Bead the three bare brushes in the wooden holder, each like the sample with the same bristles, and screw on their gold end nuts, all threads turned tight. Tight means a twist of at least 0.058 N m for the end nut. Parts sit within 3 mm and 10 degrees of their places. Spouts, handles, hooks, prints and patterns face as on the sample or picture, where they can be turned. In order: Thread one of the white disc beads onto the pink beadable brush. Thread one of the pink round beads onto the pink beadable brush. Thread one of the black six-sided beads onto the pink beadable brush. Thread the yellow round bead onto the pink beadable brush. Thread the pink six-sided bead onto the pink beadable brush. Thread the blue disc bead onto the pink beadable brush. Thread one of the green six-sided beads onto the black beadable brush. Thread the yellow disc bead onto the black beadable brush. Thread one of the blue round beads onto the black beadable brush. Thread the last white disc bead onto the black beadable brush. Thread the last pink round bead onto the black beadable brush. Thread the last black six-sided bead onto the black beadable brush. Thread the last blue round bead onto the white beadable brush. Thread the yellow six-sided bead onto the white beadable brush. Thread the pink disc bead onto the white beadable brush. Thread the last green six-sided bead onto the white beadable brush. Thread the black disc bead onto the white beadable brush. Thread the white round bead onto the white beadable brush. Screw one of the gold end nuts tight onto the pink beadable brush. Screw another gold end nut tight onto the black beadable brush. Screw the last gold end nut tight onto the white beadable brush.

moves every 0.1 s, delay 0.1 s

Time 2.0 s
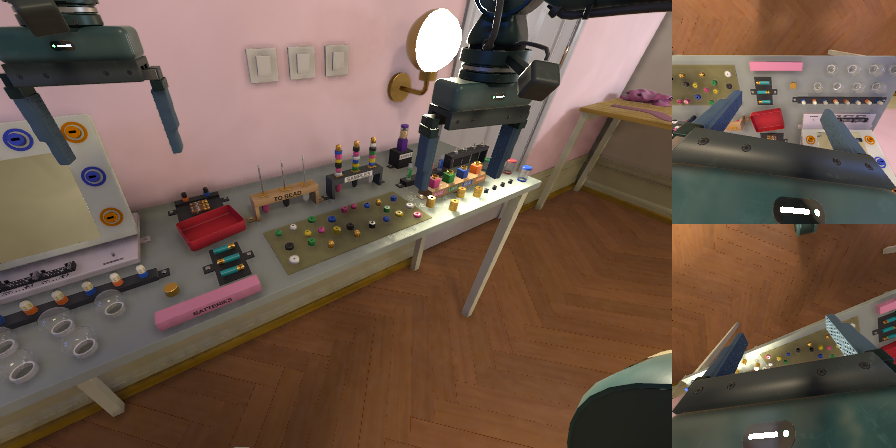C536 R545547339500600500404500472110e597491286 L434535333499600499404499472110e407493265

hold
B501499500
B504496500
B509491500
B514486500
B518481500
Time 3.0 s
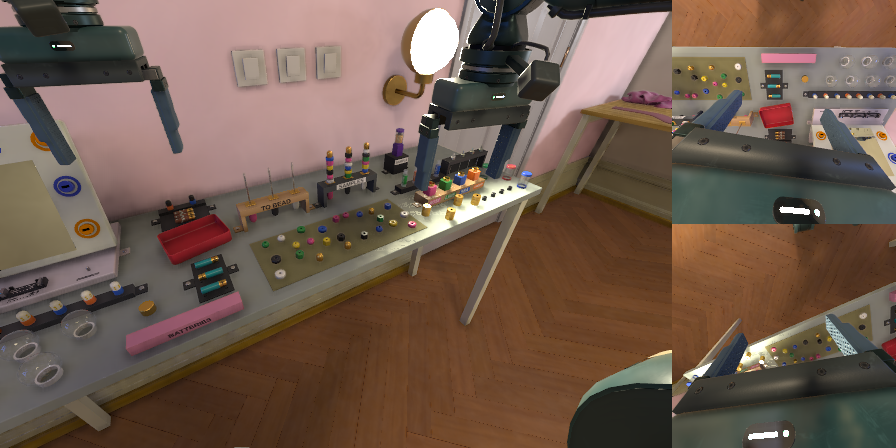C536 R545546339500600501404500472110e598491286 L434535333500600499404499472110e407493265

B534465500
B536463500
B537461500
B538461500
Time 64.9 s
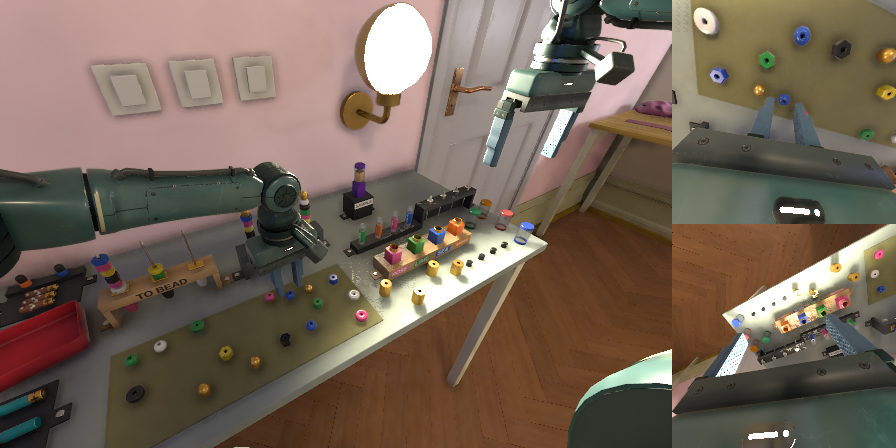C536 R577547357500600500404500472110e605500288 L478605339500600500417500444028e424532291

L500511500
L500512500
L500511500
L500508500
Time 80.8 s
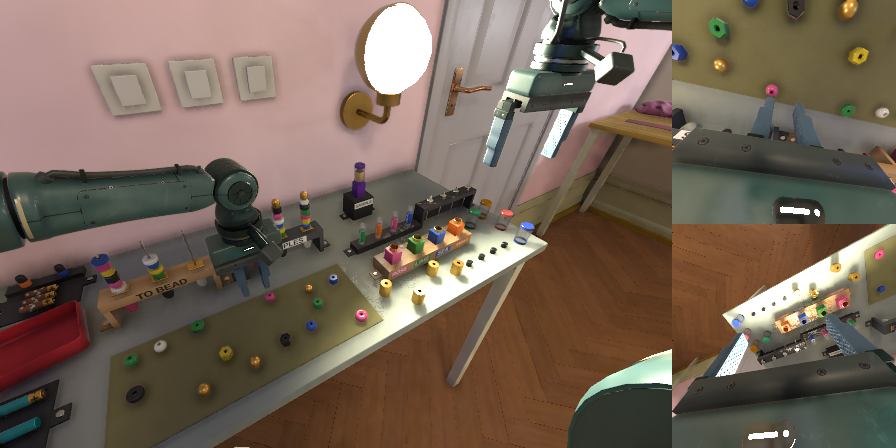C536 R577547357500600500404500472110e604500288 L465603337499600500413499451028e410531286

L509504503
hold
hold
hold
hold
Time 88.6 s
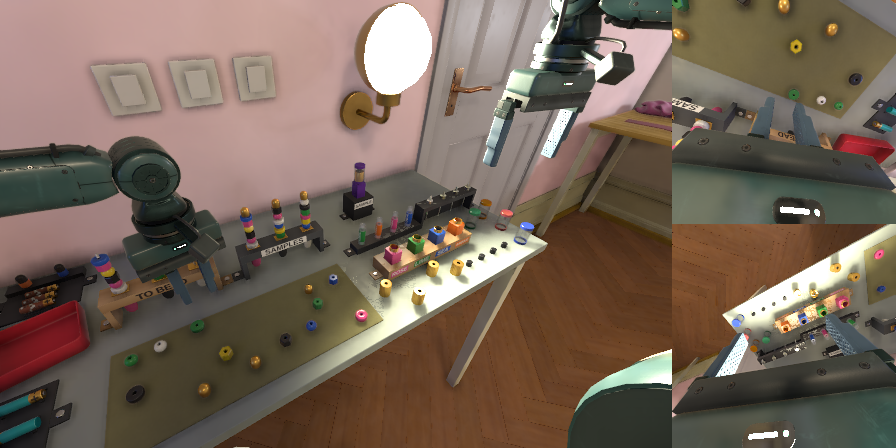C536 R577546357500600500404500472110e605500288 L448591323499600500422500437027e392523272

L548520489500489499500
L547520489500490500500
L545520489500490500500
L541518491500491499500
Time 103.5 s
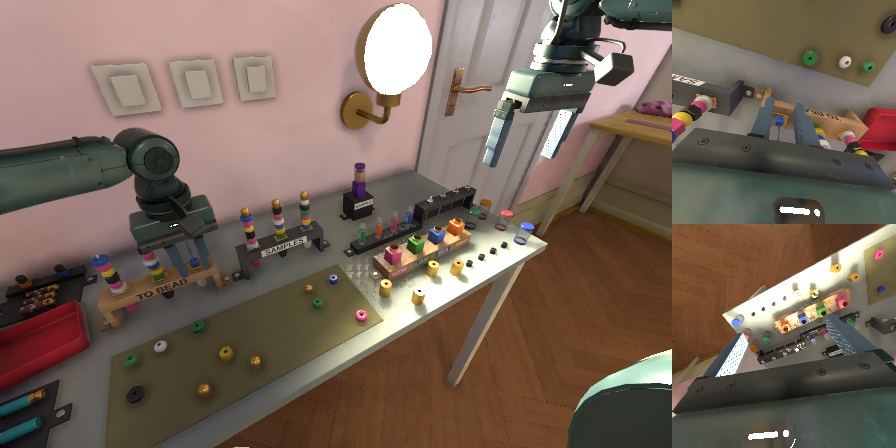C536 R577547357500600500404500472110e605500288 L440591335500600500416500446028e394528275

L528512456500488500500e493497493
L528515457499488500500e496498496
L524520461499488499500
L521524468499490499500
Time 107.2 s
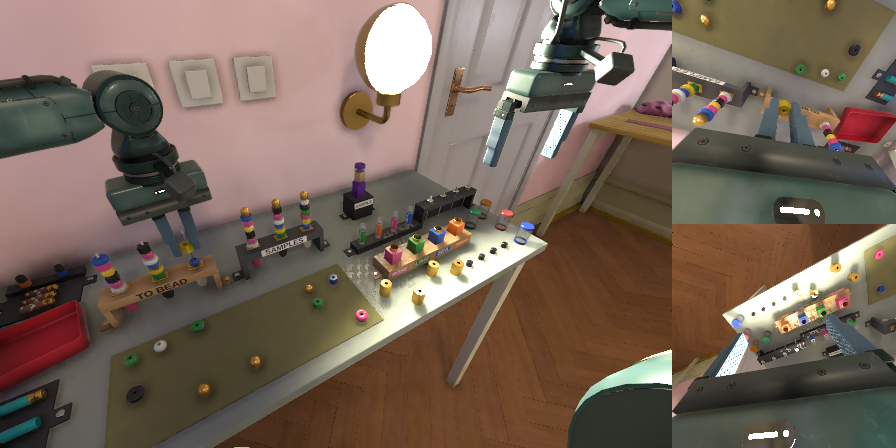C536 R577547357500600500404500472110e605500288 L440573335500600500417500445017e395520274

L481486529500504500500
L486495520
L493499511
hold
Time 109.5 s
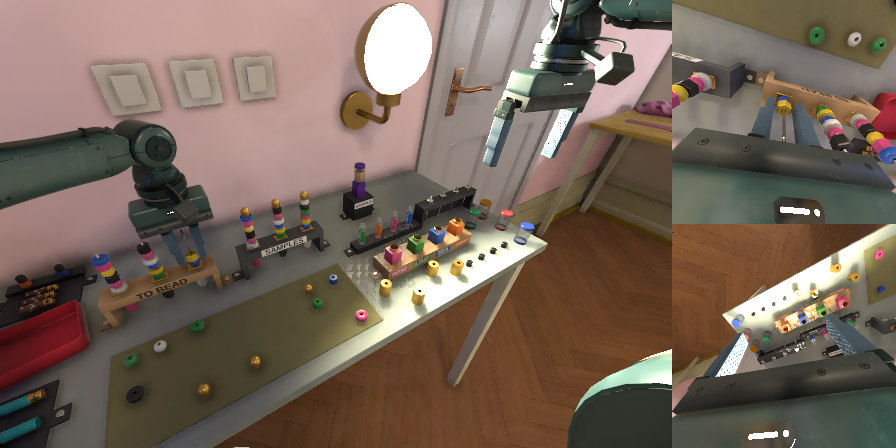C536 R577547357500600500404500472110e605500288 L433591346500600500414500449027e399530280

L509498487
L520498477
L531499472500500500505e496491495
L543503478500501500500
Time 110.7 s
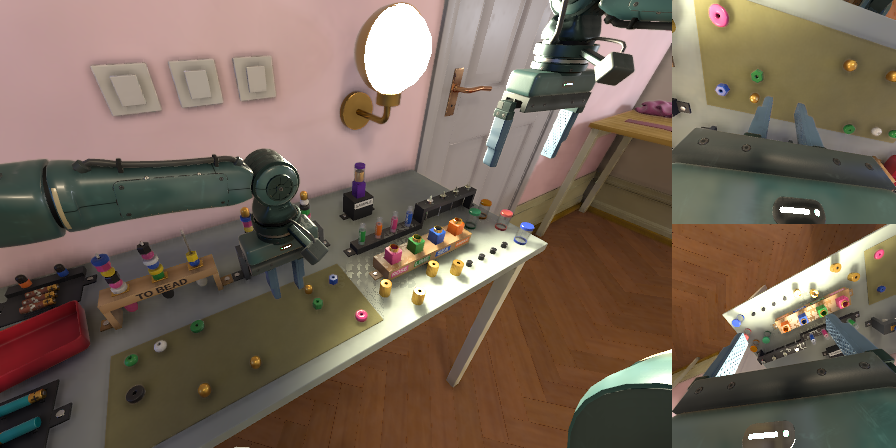C536 R577547357500600500404500472110e605500288 L482598331500600500413500450032e418530289

L554510494e544507510
L551511494e543507507
L547512495
L535511496
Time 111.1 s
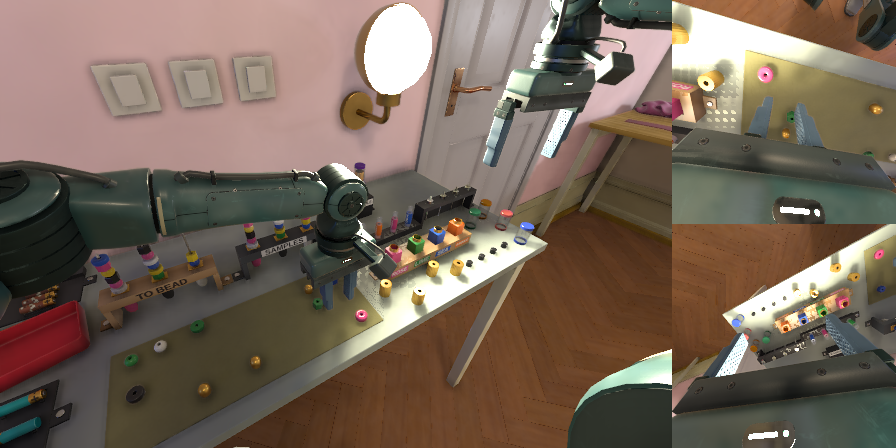C536 R577547357500600500404500472110e604500288 L503602328500600500413500451032e437533293

L522508498
L510504499
hold
hold
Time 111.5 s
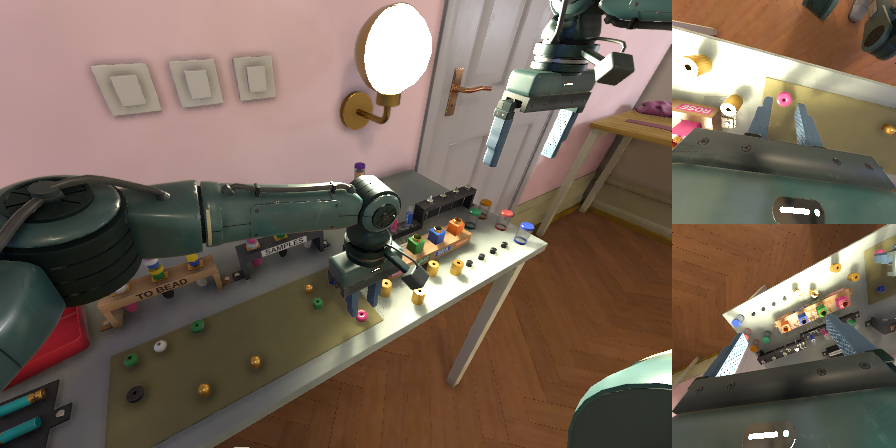C536 R577547357500600500404500472110e605500288 L512605327500600500413500451032e447536294

hold
L500504500
L500508500
L500511500
L499511500
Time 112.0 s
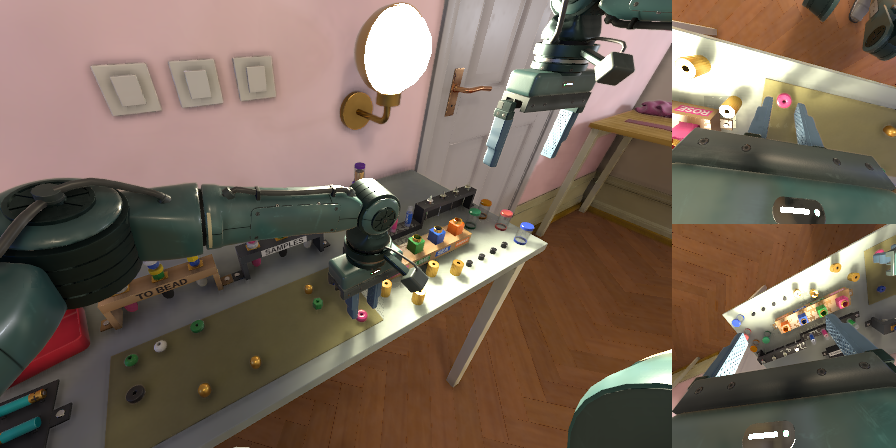C536 R577547357500600500404500472110e605500288 L512607327500600500413500451032e446537294

L500510500
L500508500
L500505500
hold
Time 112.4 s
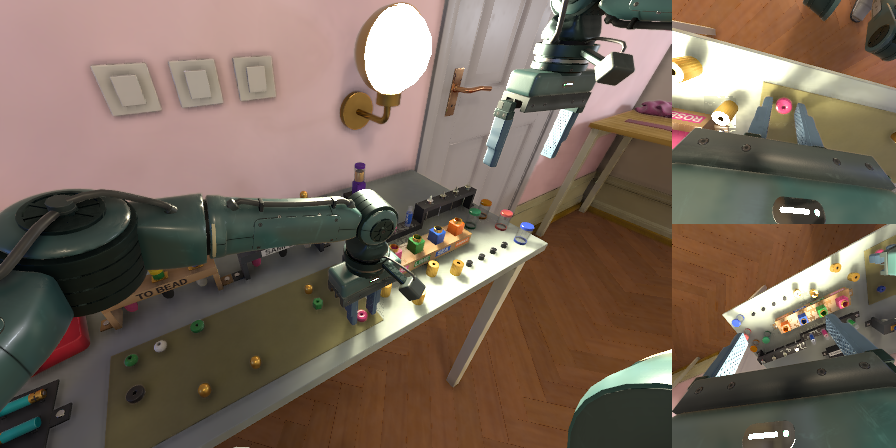C536 R577547357500600500404500472110e605500288 L512611327500600500413500451032e447539294

hold
L500500500500500500468
hold
hold
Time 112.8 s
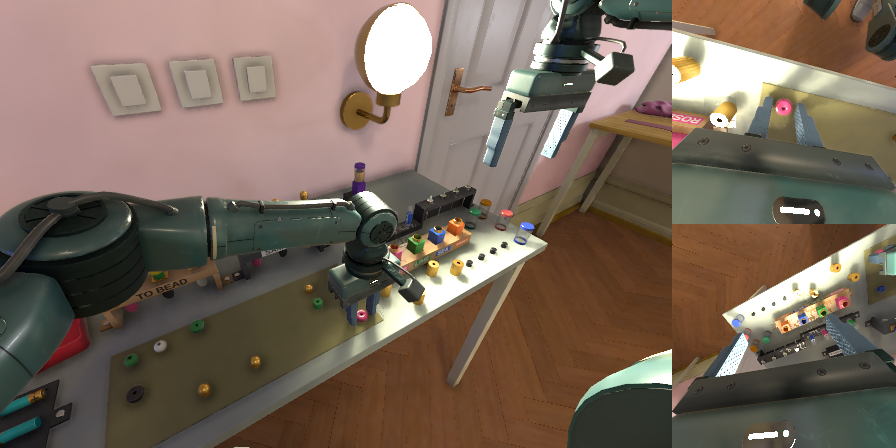C536 R577547357500600500404500472110e605500288 L512611327500600500413500451028e447539294

hold
hold
hold
L500492500
L498483501
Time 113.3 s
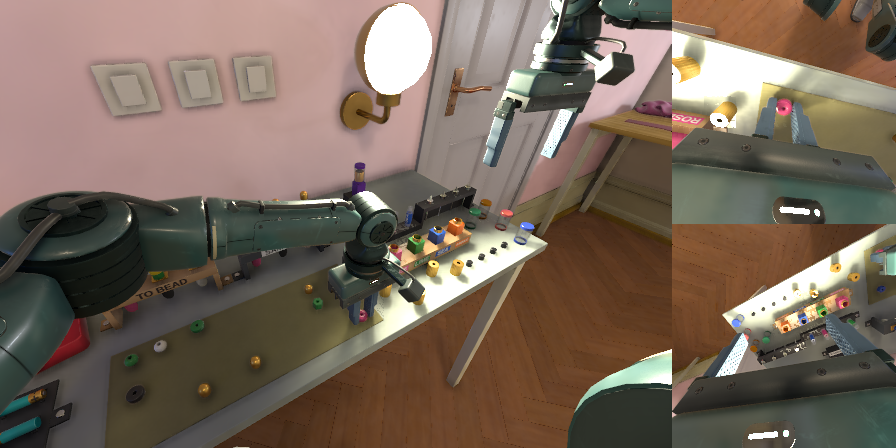C536 R577547357500600500404500472110e605500288 L512611327500600500413500451022e447539294

L489472503
L479467504e480479498
L466468508e470478496
L457473510
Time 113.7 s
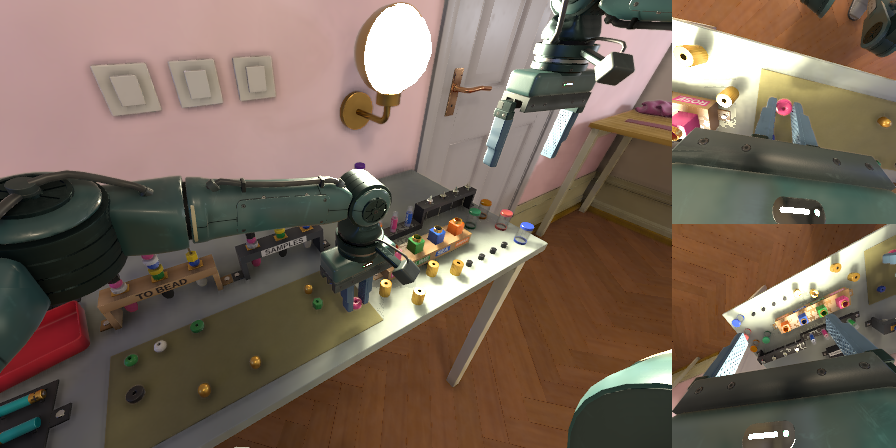C536 R577546357500600500404500472110e605500288 L506599329500600500413500451022e439531293

L452476511
L451476511
L451476511500499500500
L452477511e469488489
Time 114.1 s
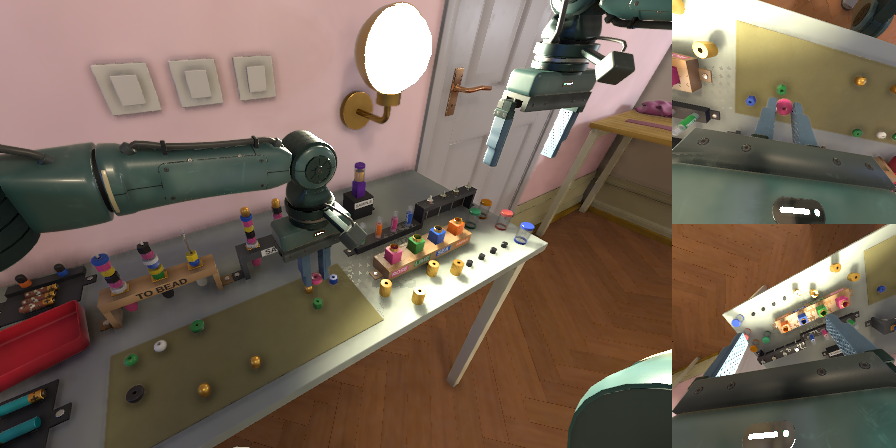C536 R577546357500600500404500472110e605500288 L489590333500600500413500451022e427527291

L452477511e472487488
L452476511
L451477511
L451477511500499501500
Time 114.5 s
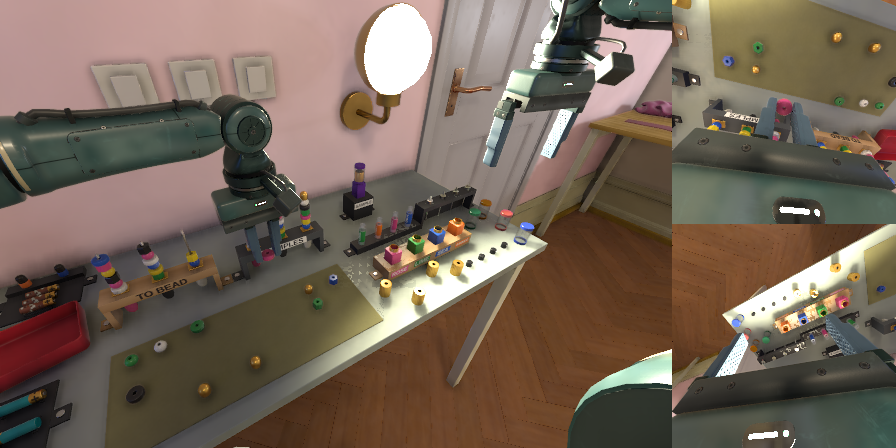C536 R577547357500600500404500472110e605500288 L469581338500600500413500450022e414523286

L452477511
L452478511
L453483511e486494489
L455488510500499500500e488496491
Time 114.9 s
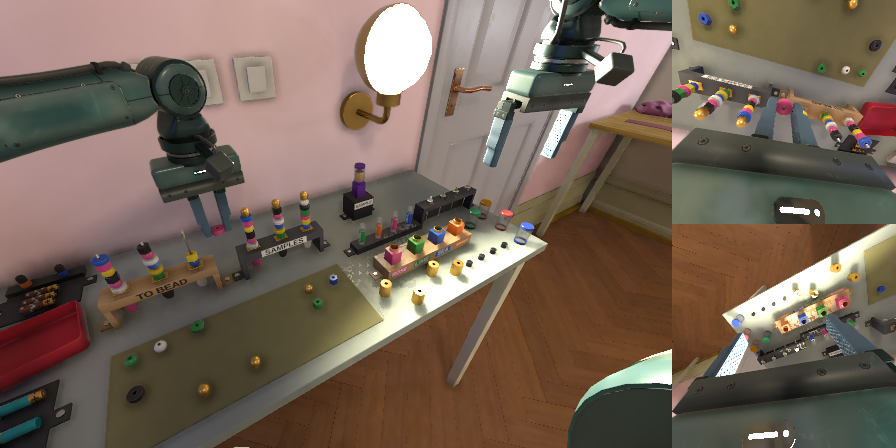C536 R577547357500600500404500472110e605500288 L449571343500600500414500450022e406521282

L465493508e492498494
L477497505
L489500502
hold
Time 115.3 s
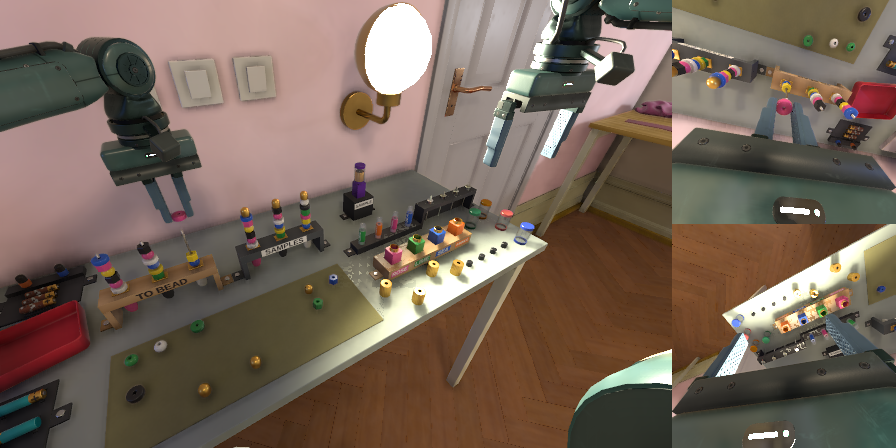C536 R577547357500600500404500472110e605500288 L434568346500600500414500449022e402520279

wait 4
L501500500
hold
hold
hold
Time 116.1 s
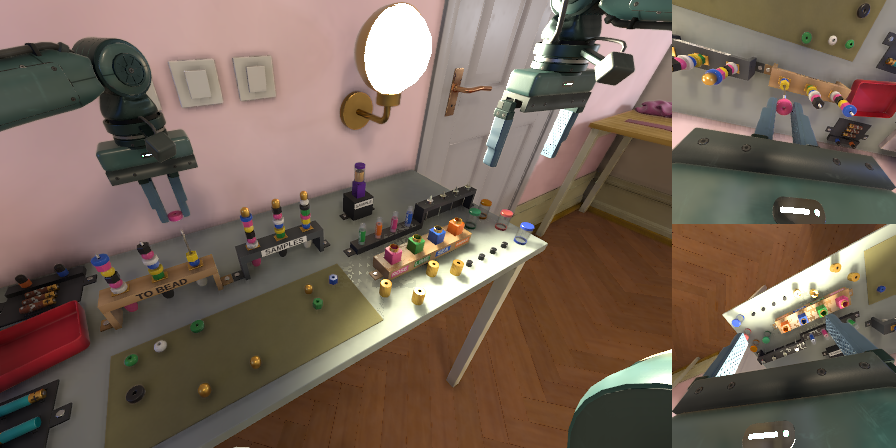C536 R577547357500600500404500472110e605500288 L433568346500600500414500449022e402520279

L500506500
L500512500
L499516500
L499516500
L499516500
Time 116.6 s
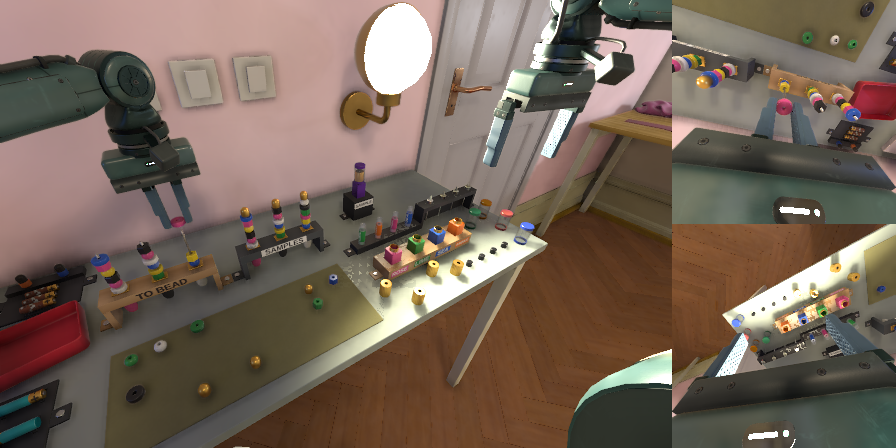C536 R577547357500600500404500472110e605500288 L433572346500600500414500449022e401523279

L500517500
L500525500
L500531500
L500527500
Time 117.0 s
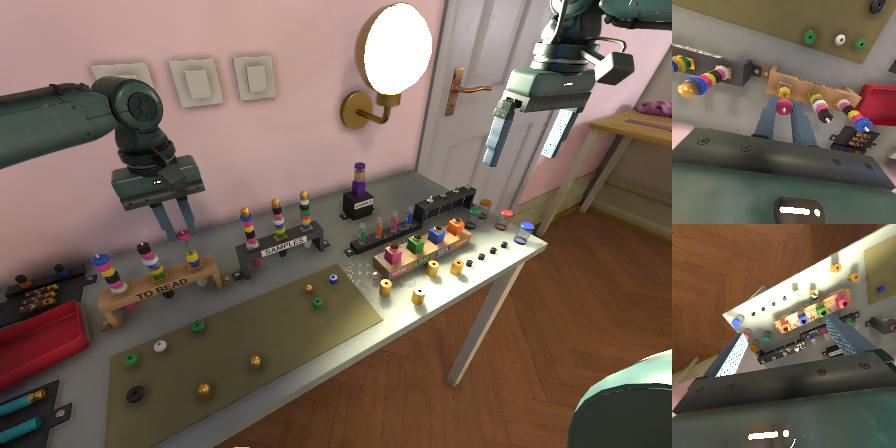C536 R577547357500600500404500472110e604500288 L433579346500600500414500449022e400526279

L500517501500500500510
L500508500
L500503500
hold
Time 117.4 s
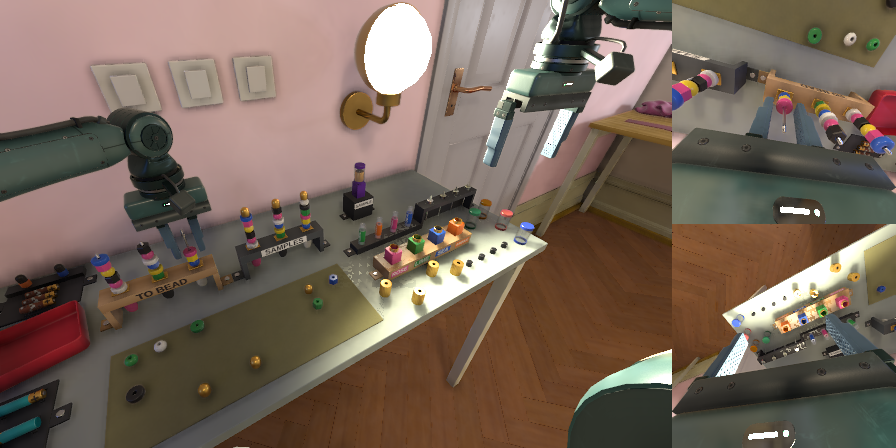C536 R577547357500600500404500472110e605500288 L433588346500600500414500449032e399530280

hold
hold
L504499493e497495497
L511498485e494493494
L523499477e494493494
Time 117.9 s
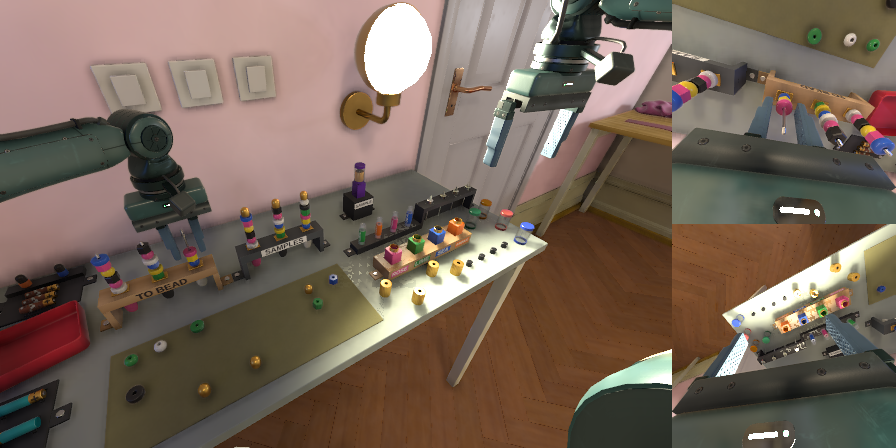C536 R577547357500600500404500472110e605500288 L434588344500600500414500449032e398528278

L534503474500499500496
L545509481500496500500
L552515491500494500500
L556519497500493500500
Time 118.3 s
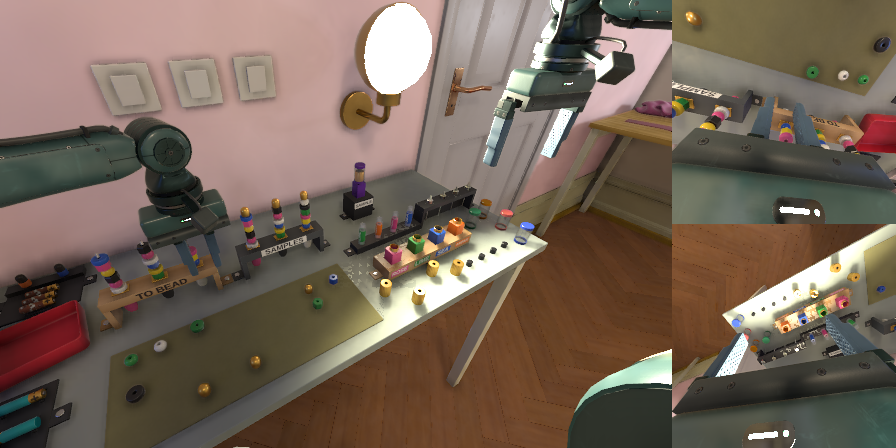C536 R577546357500600500404500472110e605500288 L449590336500600500416500446028e402528281

L555519499500493500500e535506521
L555518499500493499500e538505520
L554518498500493499500
L552518498500493499500
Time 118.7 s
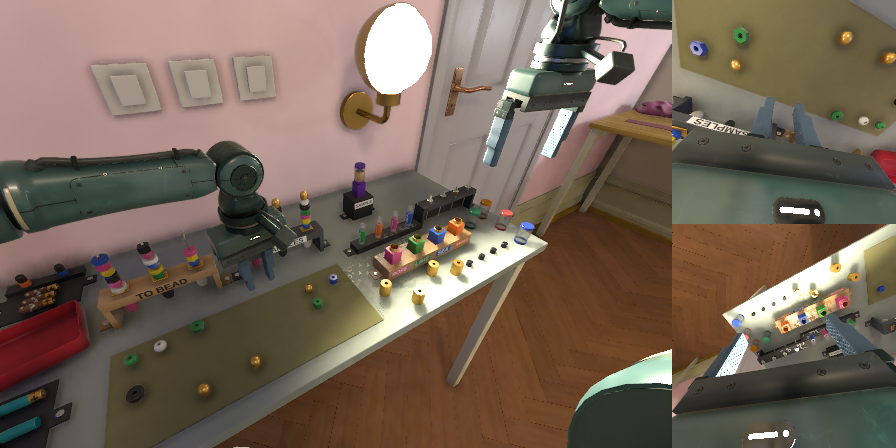C536 R577546357500600500404500472110e604500288 L472598335500600500422500438028e417531289

L548518499500494500500
L538515499500496500500
L524510500
L511505500
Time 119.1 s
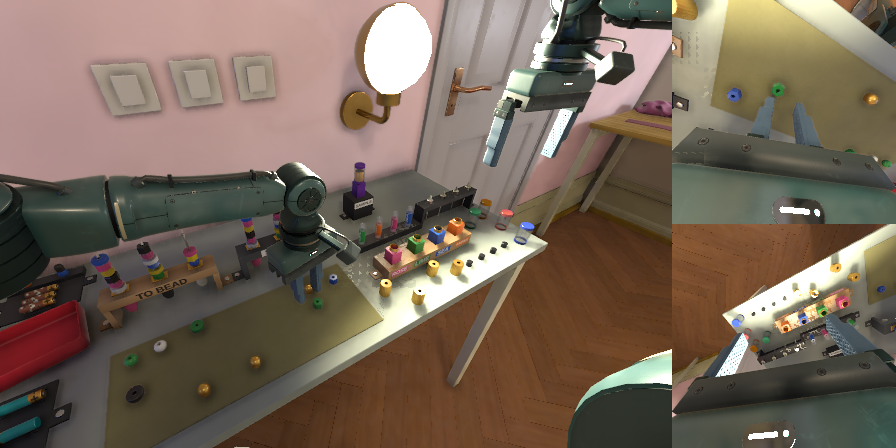C536 R577547357500600500404500472110e604500288 L490604334500600500427500432028e430536293

hold
L500500500
hold
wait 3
L499500500
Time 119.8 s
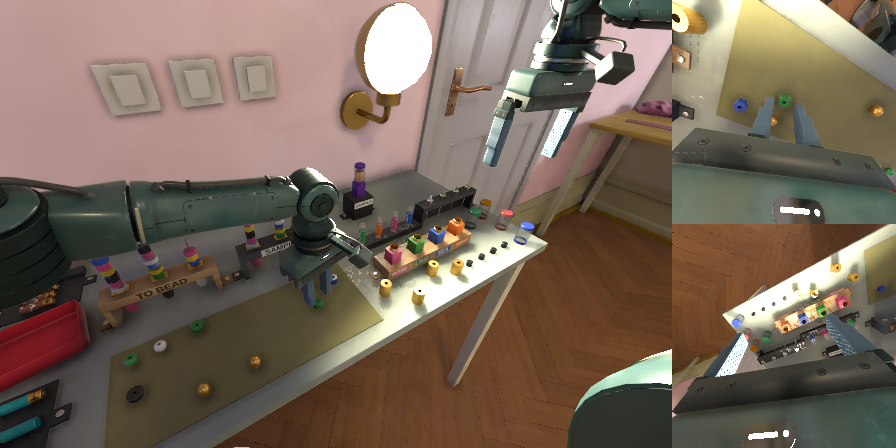C536 R577546357500600500404500472110e605500288 L492605334500600500427500432028e430536293

hold
hold
hold
L500503500
L500507500
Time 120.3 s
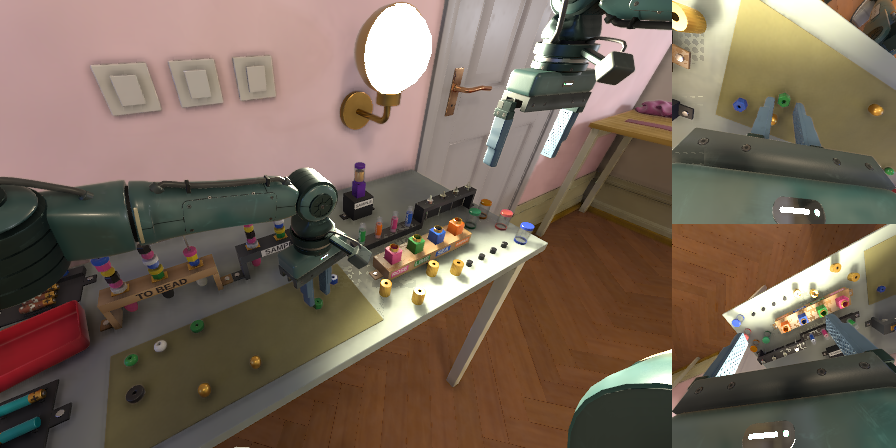C536 R577546357500600500404500472110e604500288 L491605334500600500427500432028e430536293

L500511500500501500500
L500512500
L500511500500501500500e503502501
L500508500
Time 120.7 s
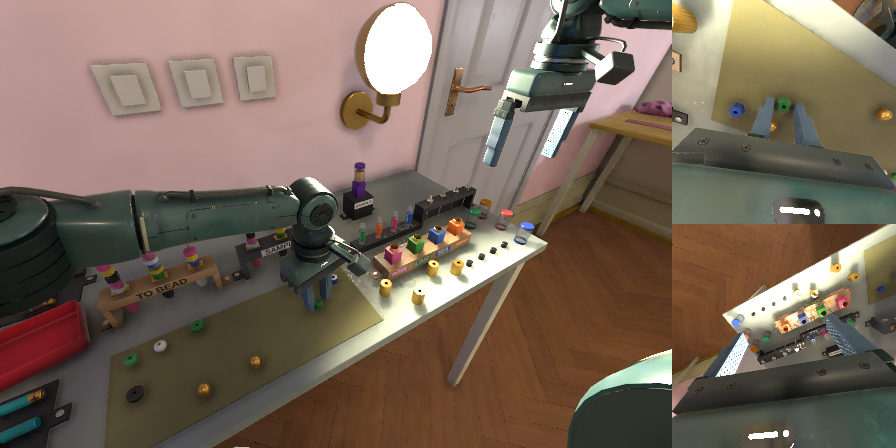C536 R577546357500600500404500472110e605500288 L491610334500600500426500433028e431538293

L500504500
hold
L500500500
L500499500500500500472
hold
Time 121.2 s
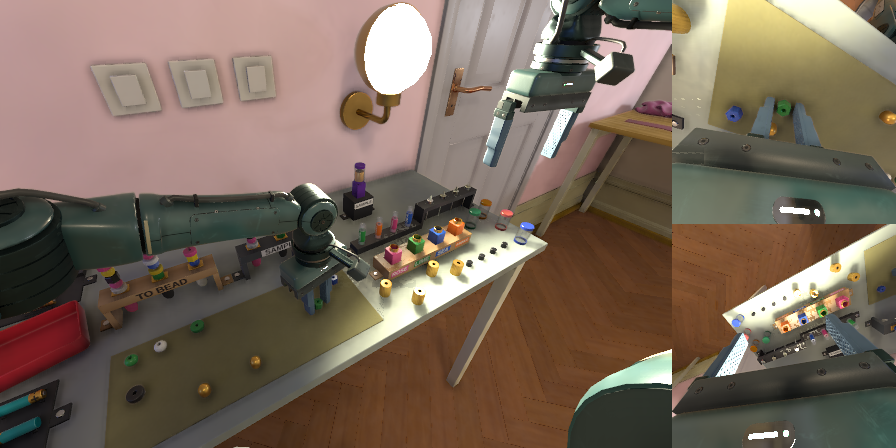C536 R577547357500600500404500472110e605500288 L491611334500600500426500433028e431539293

L500500500
hold
hold
hold
